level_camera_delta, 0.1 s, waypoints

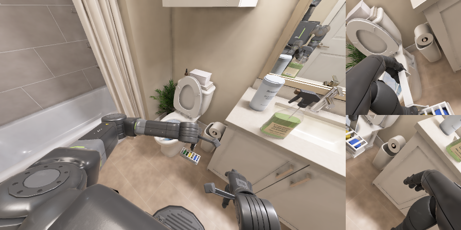R 217 540 135, 0 100 0, 44 0 90, 96, tips 15 -12 123, 21 106 124, 4 106 125, -13 107 122, -28 104 102. L 115 527 346, 1 100 0, -43 0 -90, 59, tips 15 -9 124, 24 -90 125, 6 -77 125, -10 -43 56, -22 -42 51. Base. Head 26 43. Camera 1449, 0 69 73, 100 0 0

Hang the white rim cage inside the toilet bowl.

R501500499500500500500 L501499499500500500485t501488499i499513500m500501499r500500500l500500500 B532554473 E501498
